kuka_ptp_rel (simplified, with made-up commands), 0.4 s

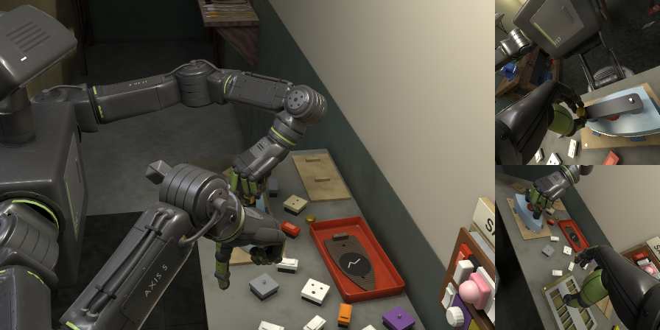R joints 129 78 -95 120 108 -78 11, 379 -277 211, 0 0 -100, 82 57 0, 68, tips 15 5 125, 24 88 126, 6 88 126, -10 40 66, -21 39 59. L joints 98 10 -85 63 131 -110 -102, 437 15 125, 0 0 -100, 96 26 0, 15, tips 16 -31 124, 24 -63 125, 5 -58 125, -10 -43 56, -22 -42 51. Torso joints 269. Base. Camera 272 -856 782, 15 82 -55, 99 -16 3

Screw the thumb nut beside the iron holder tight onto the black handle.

R: PTP_REL {A1 -0.05, A2 -0.10, A3 -0.05, A4 0.13, A5 -0.11, A6 0.10, A7 0.18}
R: GRIP(68.2)
L: PTP_REL {A1 9.76, A2 -7.58, A3 -18.89, A4 -4.69, A5 7.62, A6 -4.46, A7 -30.18}
L: GRIP(0.0)
L: SET_thumb({thumb_x 0.2, thumb_y -0.1, thumb_z -0.2})
L: SET_index({index_x -0.2, index_y 1.1, index_z -0.8})
L: SET_middle({middle_x 0.7, middle_y -1.1, middle_z 0.6})
SET_base({forward 0.1, left -0.2, turn_left -0.04})
